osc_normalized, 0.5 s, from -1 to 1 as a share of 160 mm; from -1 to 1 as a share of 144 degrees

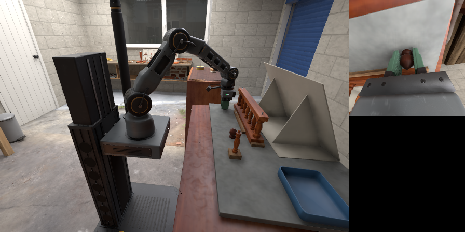R 496 228 38, 1 0 -100, 3 100 0, 28. Base. Camera 316 -665 398, -11 89 -44, 99 13 0

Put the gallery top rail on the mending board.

[0.000, 0.000, 0.000, 0.000, 0.000, 0.000, 0.02, 0.000, 0.000, 0.000]
